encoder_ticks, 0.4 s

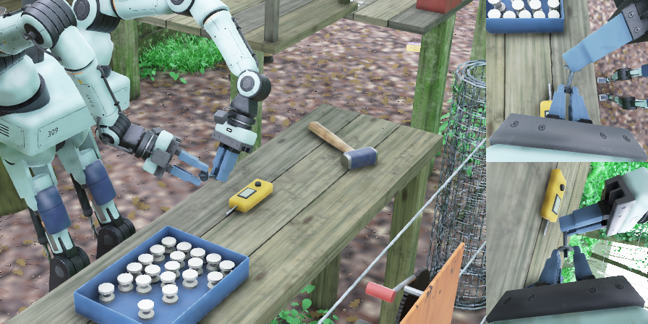R joints 6 48 5 123 -17 -53 50, 483 -68 118, 82 37 -43, 27 42 87, 26. L joints -7 62 0 63 10 54 77, 500 -11 96, -10 -48 -87, -97 23 -2, 13. Torso joints 324. Camera 1450 -1397 1018, -48 75 -47, 84 55 2
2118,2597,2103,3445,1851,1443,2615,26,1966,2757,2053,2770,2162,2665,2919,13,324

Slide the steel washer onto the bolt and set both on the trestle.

2088,2641,2110,3410,1891,1436,2597,44,1966,2757,2053,2770,2163,2666,2919,0,324
